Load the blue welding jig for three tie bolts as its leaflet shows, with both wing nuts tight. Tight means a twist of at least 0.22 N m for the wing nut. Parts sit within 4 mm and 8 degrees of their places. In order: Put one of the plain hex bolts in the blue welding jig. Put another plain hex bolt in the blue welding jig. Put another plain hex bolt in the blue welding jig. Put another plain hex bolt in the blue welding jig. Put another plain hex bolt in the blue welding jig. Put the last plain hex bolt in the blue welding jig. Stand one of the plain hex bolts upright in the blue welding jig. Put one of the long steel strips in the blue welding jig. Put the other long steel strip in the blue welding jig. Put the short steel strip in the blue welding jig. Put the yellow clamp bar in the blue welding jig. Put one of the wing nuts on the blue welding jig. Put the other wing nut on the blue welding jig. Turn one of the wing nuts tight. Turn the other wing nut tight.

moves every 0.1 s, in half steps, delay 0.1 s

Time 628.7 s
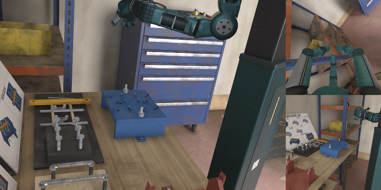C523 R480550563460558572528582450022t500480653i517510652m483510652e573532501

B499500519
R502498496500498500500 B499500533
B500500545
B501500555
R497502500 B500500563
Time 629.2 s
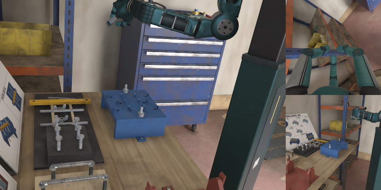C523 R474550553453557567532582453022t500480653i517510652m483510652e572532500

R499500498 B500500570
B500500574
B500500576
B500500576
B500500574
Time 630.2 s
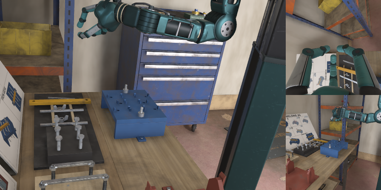C523 R456550490427557536551582475022t500480653i517510652m483510652e568532492

R500500503 B500500517
hold
R500500503
hold
hold
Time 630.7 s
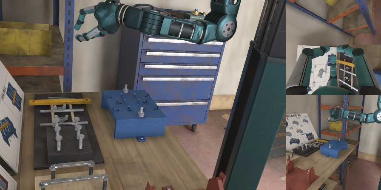C523 R456550482424557532553582478022t500480653i517510652m483510652e567532491

hold
R508500488498498491500
R517498474496496483500
R528496457492494473500
R539496445488494462500
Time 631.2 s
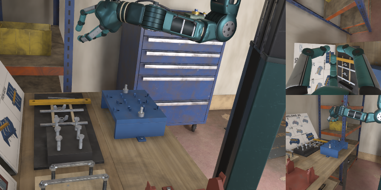C523 R459550479429565529560576477023t500480653i517510652m483510652e567532491

R546496431486492454500
R551498421484490448500
R554498419483488444500
R554498419483488444500
R549498423485488447500
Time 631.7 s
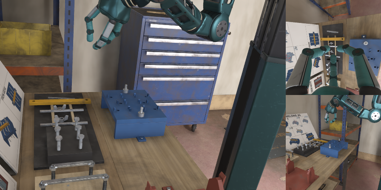C523 R473550459463592513589539475023t500480653i517510652m483510652e559531485

R547498429486490451500
R539498442489494460500
R530498455491496468500
R516498476494498481500
R505500493496500493500
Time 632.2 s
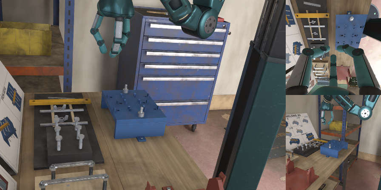C523 R484550442498600501598502480023t500480653i517510652m483510652e546528474

hold
hold
hold
R500508500e500510500
R500524500e500526500
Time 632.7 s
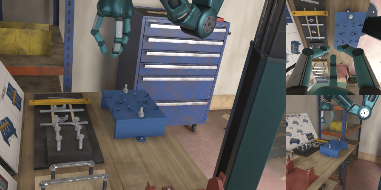C523 R485550442500600500598500480023t500480653i517510652m483510652e545528474

R500540500e500538500
R500550500e503544503
R500552500e503544503
R500548500e501542502
R500542500e500540500
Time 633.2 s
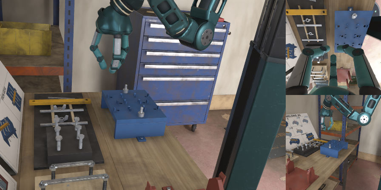C523 R485562442500600500598500480023t500480653i517510652m483510652e546537474

R500534500e497540497
R500522500e493534495
hold
hold
hold
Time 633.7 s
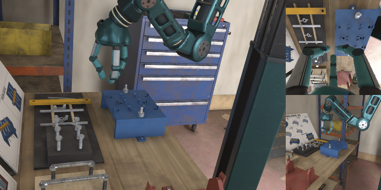C523 R485568442500600500598500480023t500480653i517510652m483510652e545546473

hold
hold
R497504487
R493506471
R490512445500498500500
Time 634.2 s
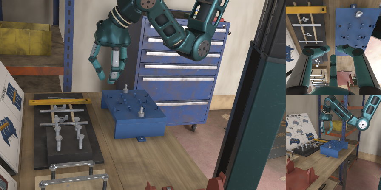C523 R484569440500600500598500480023t500480653i517510652m483510652e545546473

R485518422
R481520405500498500500
R478522399
R479522396
R479522396498498501500
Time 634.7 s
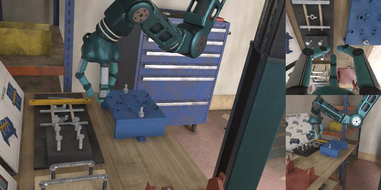C523 R479574417501600501598500481023t500480653i517510652m483510652e539541461

R480524404
R483528417498498501500
R490526445
R495524473
R498514491
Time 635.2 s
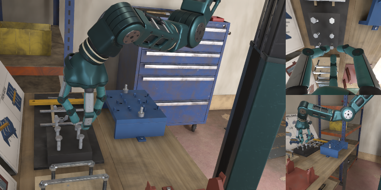C523 R475581396500600501599500483023t500480653i517510652m483510652e532530446

hold
hold
R500500500
R500502500t500501500
R499508498
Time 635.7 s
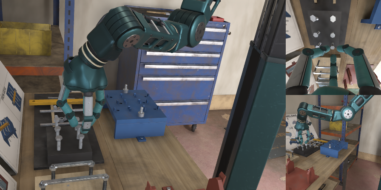C523 R475582396500600500598500483023t500480653i517510652m483510652e532529445

R499516498
R499520498
R500522497t500499500
R500520497
R499516498
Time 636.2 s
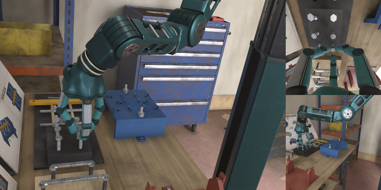C523 R475587395500600500599500483022t500481653i517510652m483510652e532529445

R500512500
R501510502
R501508502
hold
hold
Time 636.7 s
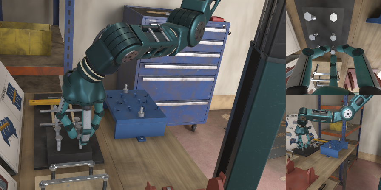C523 R475590395500600500599500483023t500480653i517510652m483510652e532529445

Rt500503500i498499500m502499500
Rt500505500i496498500m504498500
Rt500505500
Rt500505500i496498500m504498500
Rt500501500i499500500m501500500
Rt500507497i491495496m509495496
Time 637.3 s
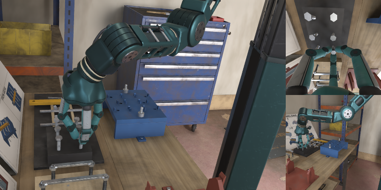C523 R475590395500600500599500483012t500486653i513508652m487508652e532529445

Rt500514493i483490490m517490490
Ri485491491m515491491
R500496500t500511494i487493492m513492492
R500486500t500509495i489493493m512493493
R500474500i489494494m511493494
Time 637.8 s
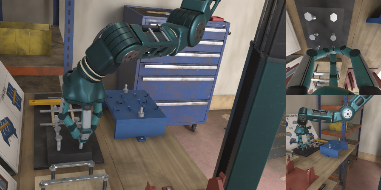C523 R475589395500600500598500483007t500489652i511506651m489506652e532529445

R500454500
R501434502500502500500t500509496
R508426509
R518430521t500510495i488493493m513493492
R537446542
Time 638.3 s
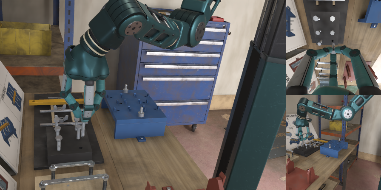C523 R476574396500600500598500482008t500488652i511506651m489506652e532529445

R553464560m512493493
R565482571i489493493
R569496576t500509495
R570504580
R570504580
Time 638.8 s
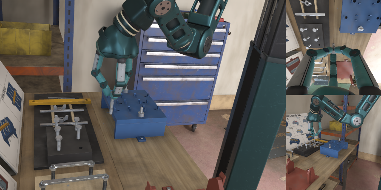C523 R491567413499600499598501482007t500488652i511506651m489506651e542540456

R571504579502502499500
R570504577t500511494i487493492m513492492
R568504578
R568504578
R563504569i487492492m514492491
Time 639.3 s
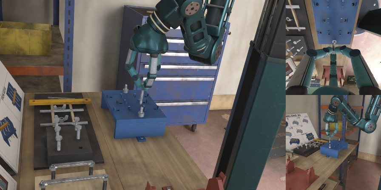C523 R510568434499600499598501481007t500489652i511506651m489506651e556548474

R551506559
R533512538
R516518518t500512494i486492492
R505512506
hold
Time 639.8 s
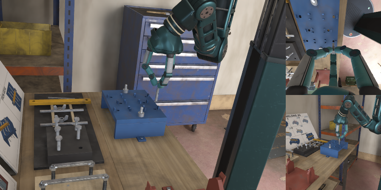C523 R520570445500600500598500481007t500489652i511506651m489506651e565550489

hold
R500510500
R500520497
R500522497
R500520500
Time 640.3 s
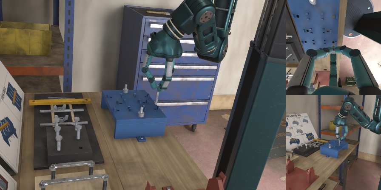C523 R520573445500600500598500481007t500489652i511506651m489506651e566550490

R500516500t500511494i487492492m513492492
R500512500
R500510500
R500510500
R500508500
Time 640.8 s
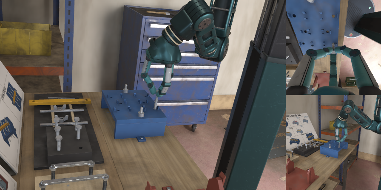C523 R520577445500600500598500481007t500489652i511506651m489506651e567550492

R500506500
R500504500
hold
hold
hold
R500508500
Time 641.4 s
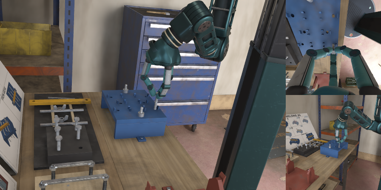C523 R520578445500600500598500481007t500489652i511506651m489506651e567550493

R500518500
R500528500
R500532500
R500528500
R500522500t500508496i490494494m510494494
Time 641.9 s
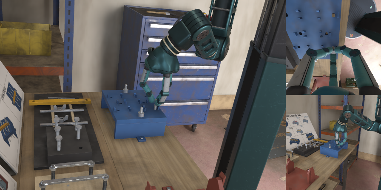C523 R520585445500600500598500481007t500489652i511506651m489506651e568550495

R500512500t500503498i497498498m504498498
Rt500499500i501500500m499500500
Rt500499500
Rt500499500i502501501m499501500
Rt500498500i503502501m499501500
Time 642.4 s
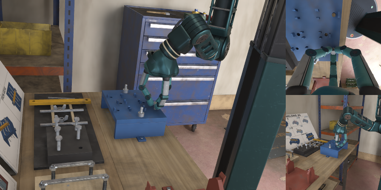C523 R520586445500600500598500481011t500486652i511506651m487507652e569550496

Rt500496499i505503501m497502499
Ri506503501
R501502502t500498500i507504502m499501500
hold
R501498502i506504502
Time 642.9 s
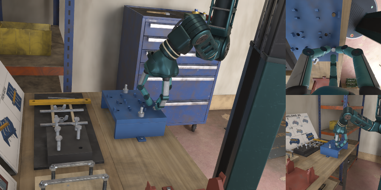C523 R520587445500600500598500481019t500482652i515509651m484509651e569550496

R500486500t500499501i500500501m500500501
R496474495500496500500m499501501
R480464480500492500500t500498500
R459460462500488500500t500499500
R439476442500488500500
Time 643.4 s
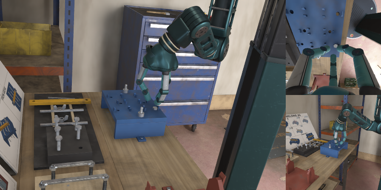C523 R518581442500600500599500485021t500481652i517510652m484509652e567550493

R425492430502488499500
R421500425500486500500
R419500425498486501500
R421500425498486501500
R421500425498486501500
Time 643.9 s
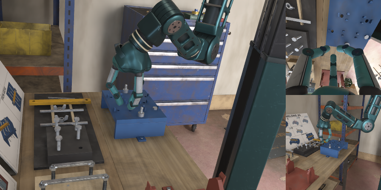C523 R497579423501600500600499498022t500480652i517510652m484509652e553548473

R421502425498488501500
R421502425498488501500
R420502424498486501500
R421502425498486501500
R425504430498488501500
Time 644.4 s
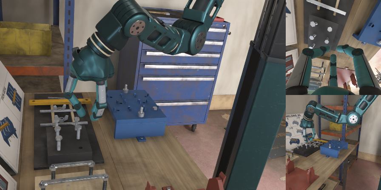C523 R475579403501600501599499510021t500480652i517510652m484509652e536537455

R435508437498490501500
R456516456497494503500
R479520479497496503500
R493514492
R499504498
